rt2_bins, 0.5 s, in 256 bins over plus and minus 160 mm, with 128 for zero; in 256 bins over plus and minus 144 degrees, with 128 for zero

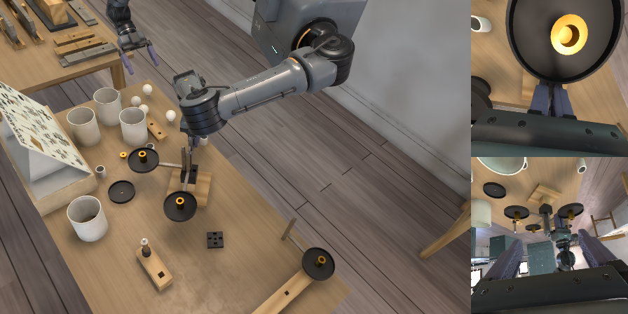R 435 -253 348, -25 74 -62, -95 -31 0, 94. L 311 12 179, -1 1 -100, -90 43 1, 11. Base. Camera 557 813 1145, -30 -56 -77, -93 34 12

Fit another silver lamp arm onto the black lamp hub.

0 128 128 128 128 128 128 0 128 128 99 128 128 128 254 128 128 128
